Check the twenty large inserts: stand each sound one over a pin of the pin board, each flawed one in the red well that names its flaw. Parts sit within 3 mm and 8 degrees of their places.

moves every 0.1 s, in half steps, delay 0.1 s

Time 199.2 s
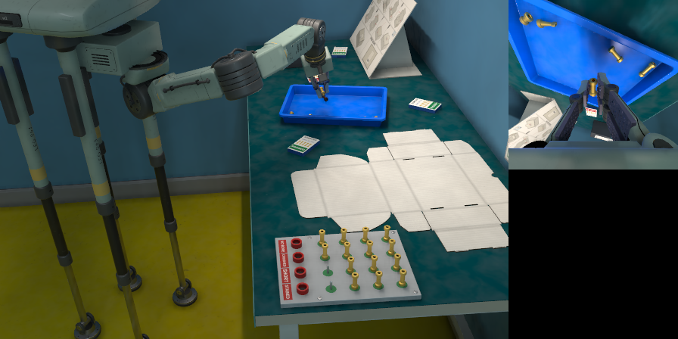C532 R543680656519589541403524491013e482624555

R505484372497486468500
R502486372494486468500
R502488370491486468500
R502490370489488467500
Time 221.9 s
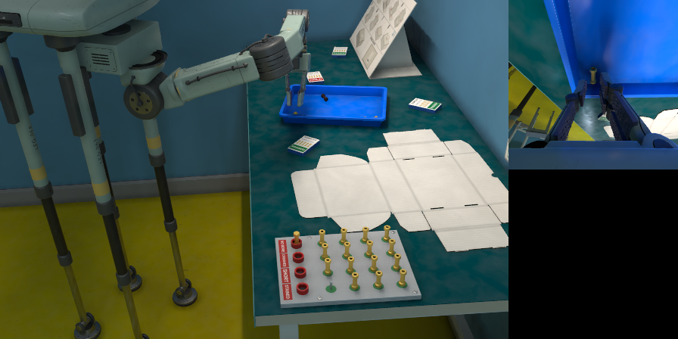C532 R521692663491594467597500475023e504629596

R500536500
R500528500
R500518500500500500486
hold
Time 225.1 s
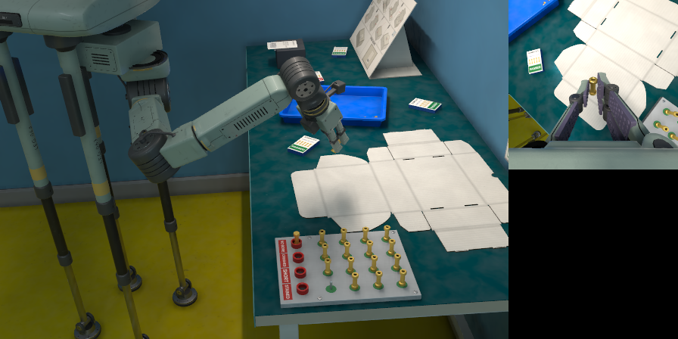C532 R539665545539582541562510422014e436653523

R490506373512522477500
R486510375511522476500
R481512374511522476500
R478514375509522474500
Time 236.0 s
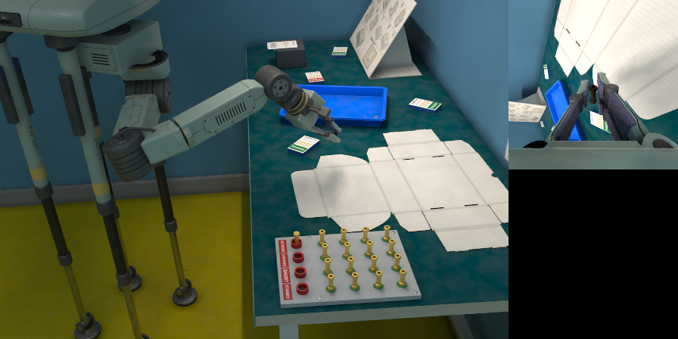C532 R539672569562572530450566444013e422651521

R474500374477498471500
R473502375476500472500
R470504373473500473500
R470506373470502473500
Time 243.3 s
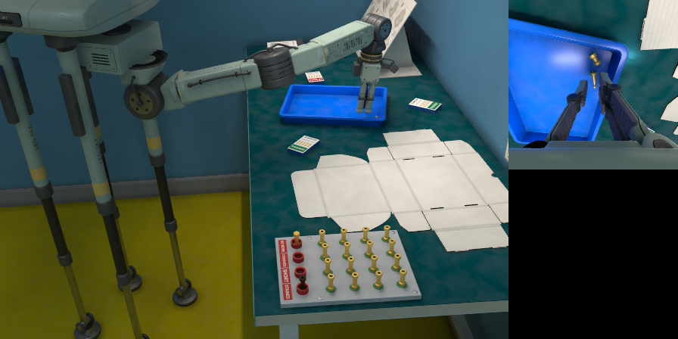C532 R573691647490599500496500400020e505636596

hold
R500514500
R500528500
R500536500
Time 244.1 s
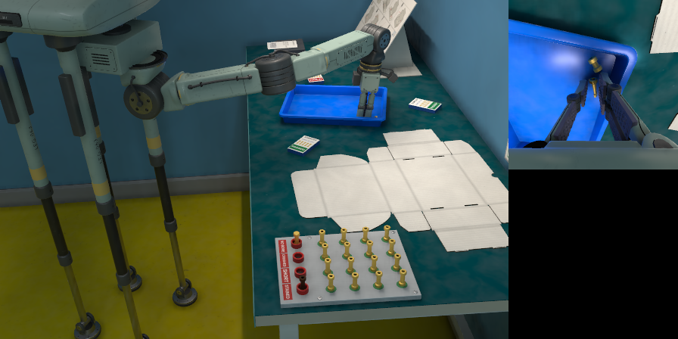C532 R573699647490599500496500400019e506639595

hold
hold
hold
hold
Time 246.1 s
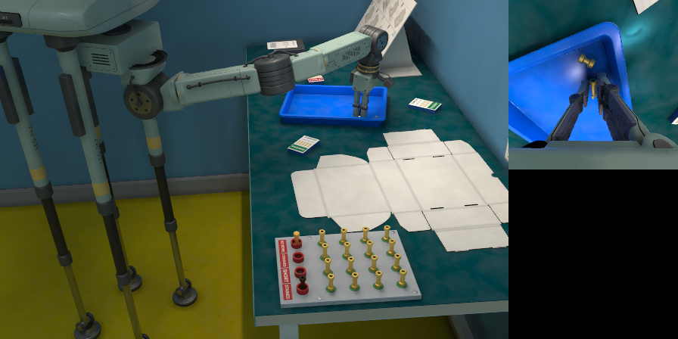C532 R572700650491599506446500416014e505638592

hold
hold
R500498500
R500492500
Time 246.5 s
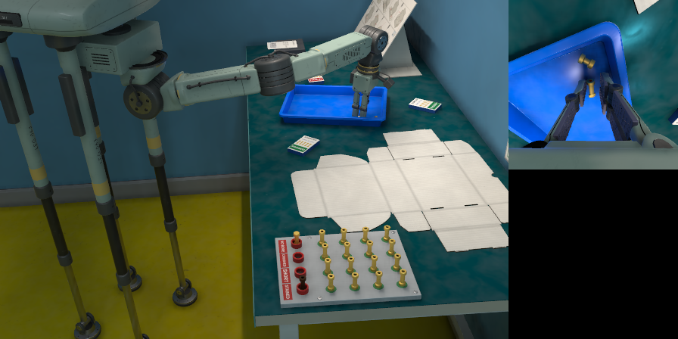C532 R572700650491599506446500416023e505638592

R500484500
R500472500
R500464500500498500500
R499474502501490498500
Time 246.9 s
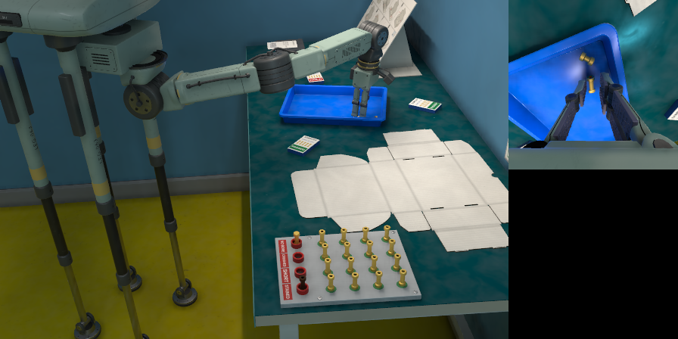C532 R572695650491599506446500416023e505637592

R497490500501480498500
R497498500501468496500
R497498500502456494500
R496496502502446494500
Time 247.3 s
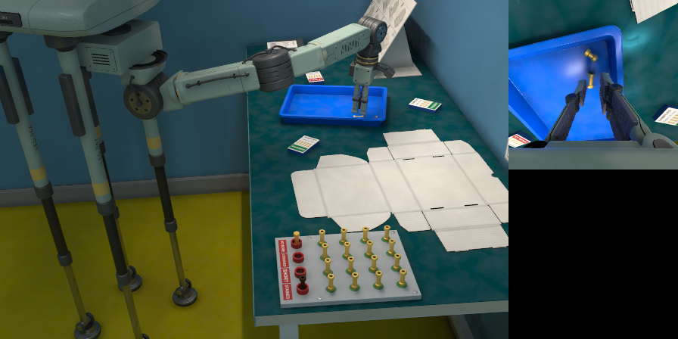C532 R572693650492600505462502407023e505635592

R496496502502440494500
R496496502502436494500
R496496502502434494500
R494496501500434493500
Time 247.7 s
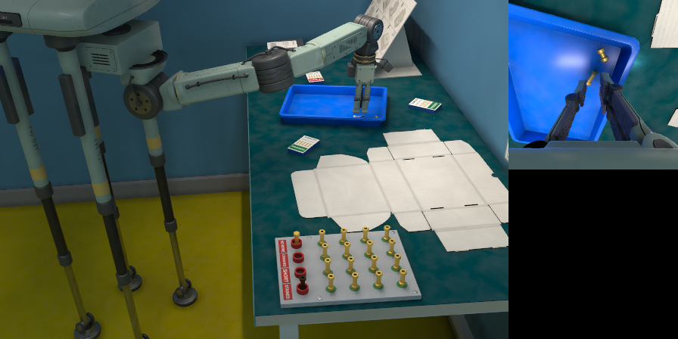C532 R571692650495600504505504400023e504635591

R493496502499434494500
R495496504499436494500
R495498504499434494500
R496498502499434494500
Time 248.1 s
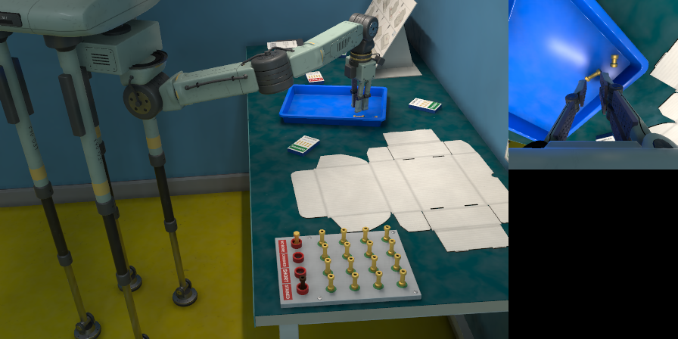C532 R570691651498600502552503414023e504635589

R494498501498436496500
R494498501498434496500
R496498502498434496500
R496498502497436498500
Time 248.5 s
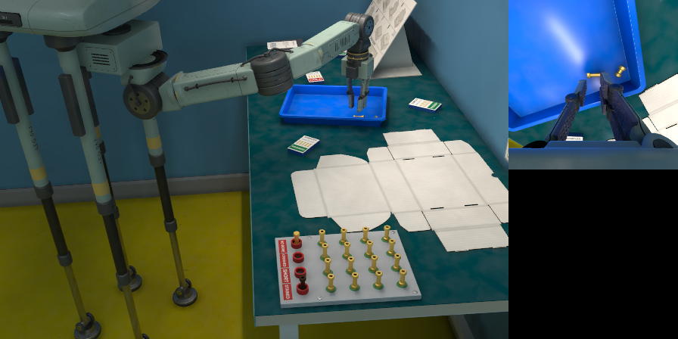C532 R568691651501600501586499448023e503636588

R495500504495434496500
R495500504495434496500
R496500502495436496500
R494500501495434496500
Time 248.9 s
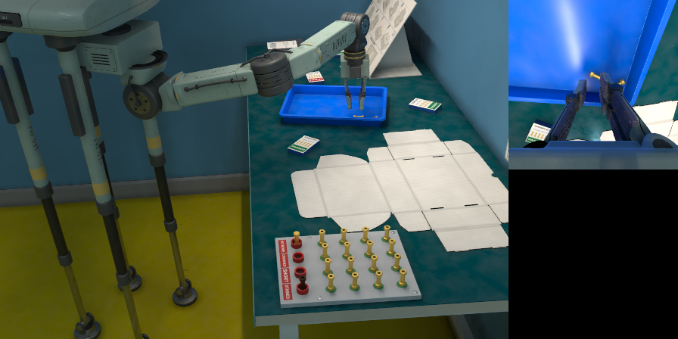C532 R568691652504600499600496494023e503636587

R493500502494436498500
R496500502494436498500
R496500502494434498500
R494502501494434498500
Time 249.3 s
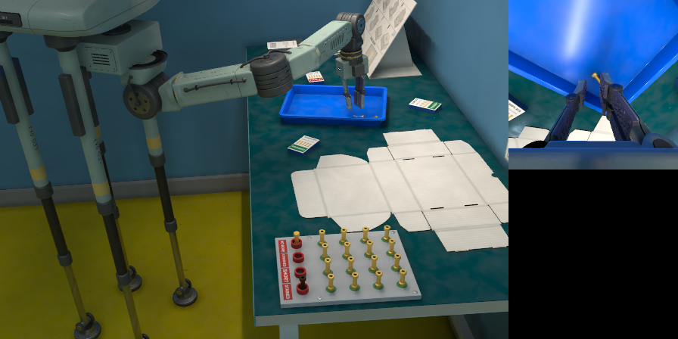C532 R566691652507600497591495541023e503636586

R496502502493438500500
R495502504493440500500
R496500502493448500500
R497500500494456498500
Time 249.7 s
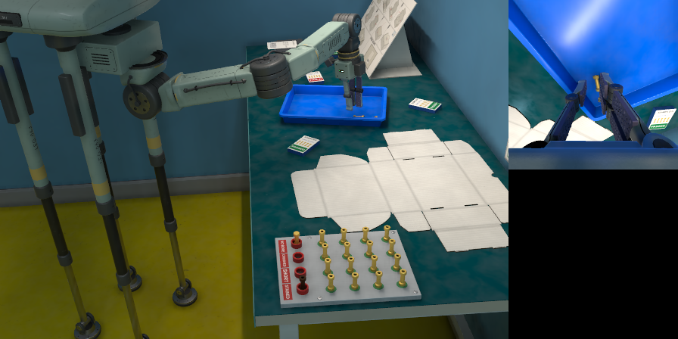C532 R565691653509600496564497577023e503636585

R497500500496464499500
R497502500496474499500
R499502502497482500500
hold
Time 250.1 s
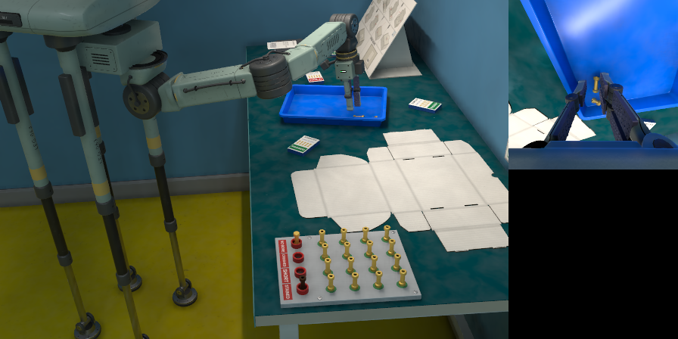C532 R565691653511599495543500590023e503636584

R500500500500498500500
hold
hold
R502500504502504504500
R502500507504508508500
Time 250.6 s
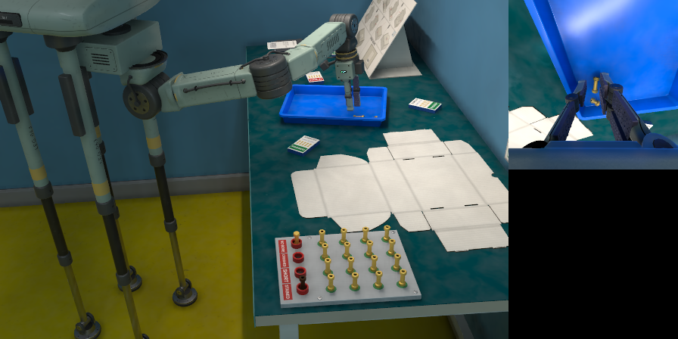C532 R565691653511599495541500591023e503636584

R504506508504510511500
R504512508504510511500
R502522504
R500530500
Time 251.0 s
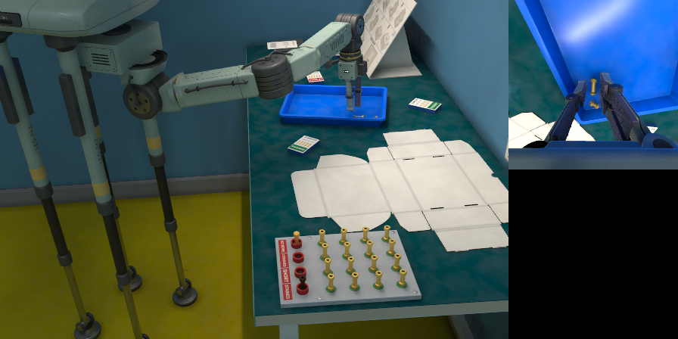C532 R566692654504600498547500588023e504638588

R500530500500502500500
R500526500
R500520500
R500514500500500500478
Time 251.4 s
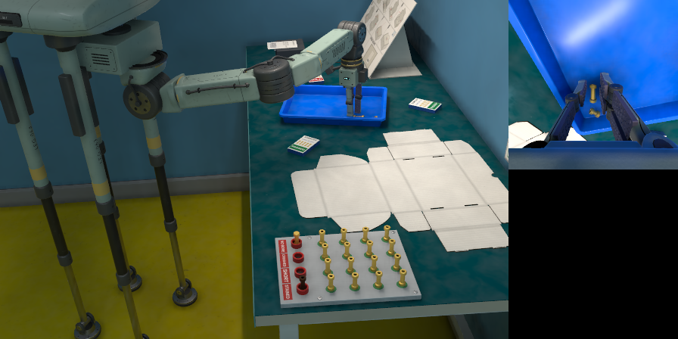C532 R566698654503600498548500587023e505641588

R500508500
hold
hold
hold
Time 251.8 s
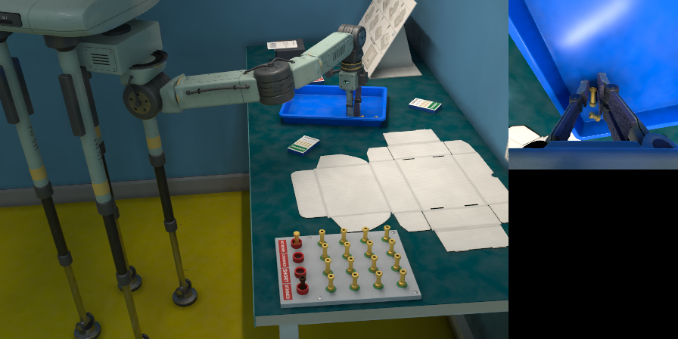C532 R566700654503600498549500587013e505642587

hold
hold
hold
R500498500
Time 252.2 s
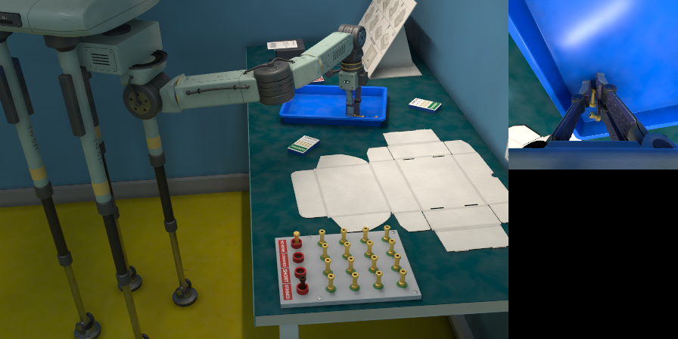C532 R566700654503600498549500587008e505642587

R500482500
R499462494503502500500
R493444472507508500500
R486440445513518500500
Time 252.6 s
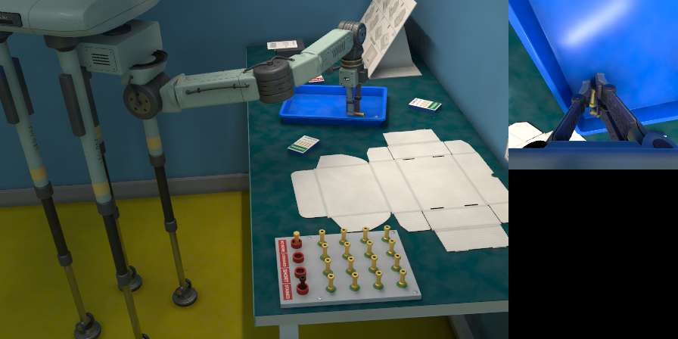C532 R566696654503600499549500587008e504640587

R479442415518530499500e460488403
R471450394523538502500e440504379
R468460379528542503500
R465468372529542501500
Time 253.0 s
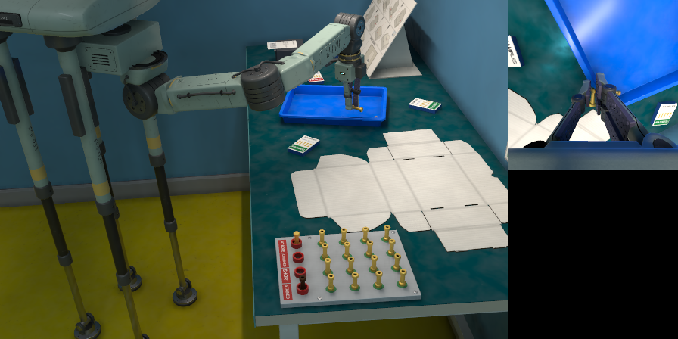C532 R561685638505599510565489576008e496638568

R464474371529542501500
R462478370530544503500
R461482371532544501500
R459486370532544501500
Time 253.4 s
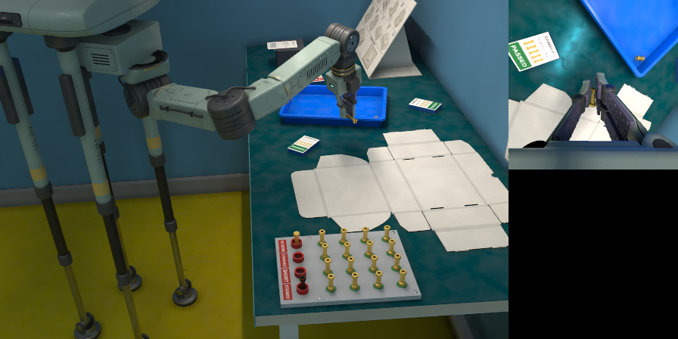C532 R554678611511595529584476548008e476642543

R461490371532542501500
R461492371533542499500
R460494373533540499500
R458496375533540499500
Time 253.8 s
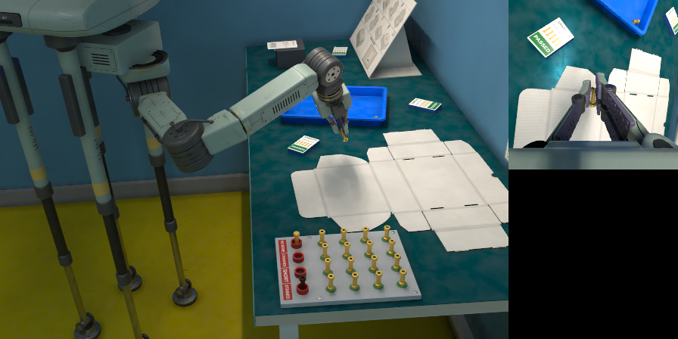C532 R545676584524586545594468512008e451653527

R458498375534540498500
R458500372534538498500
R457502376534536498500
R457504373535538496500
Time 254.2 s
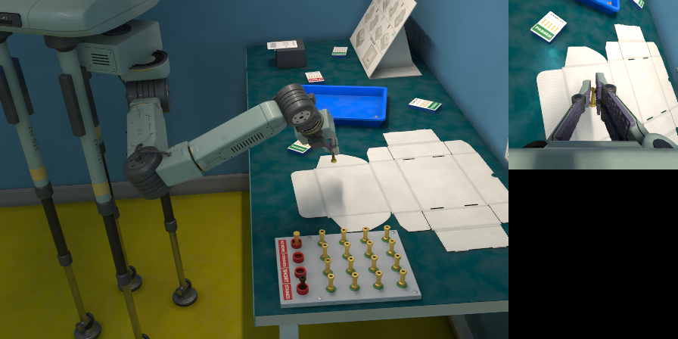C532 R536675557540573556592468477008e428665522

R457506376534536495500
R456508375535534493500
R456510378535534493500
R456514378535534493500
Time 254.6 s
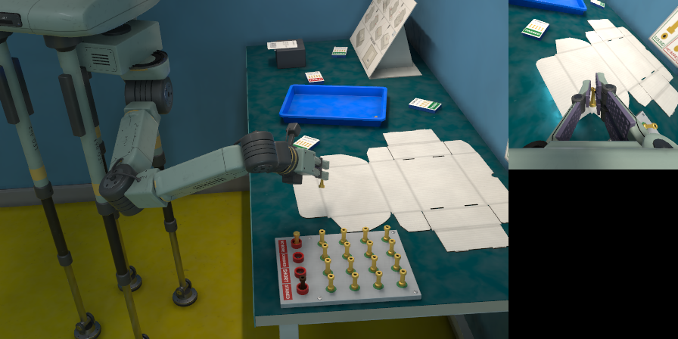C532 R527676530558555560580475446008e413676524

R456514381536532492500
R455518382536530492500
R460522393532526491500
R465524407526522492500
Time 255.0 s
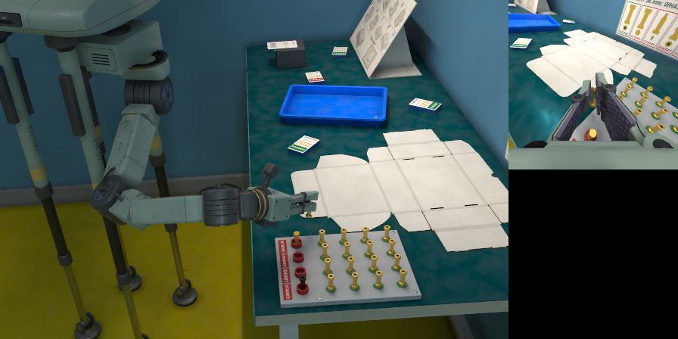C532 R517679505574536557564488424008e407685527

R473526425522518494500
R480530443516514495500
R489530467510508497500
R495526486504504498500
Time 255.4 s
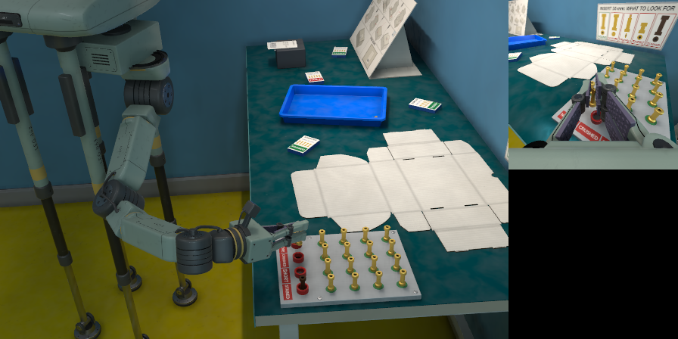C532 R511685488583522551553499415008e407688528

R500516497
hold
hold
hold
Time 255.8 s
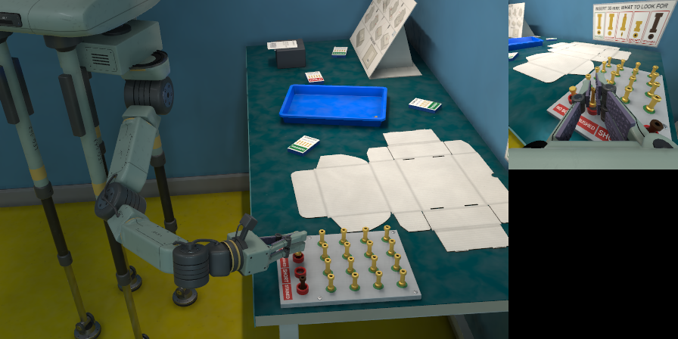C532 R510689486584520550551500414008e408690529

R500502500
R503506500
R504510501
R502510501
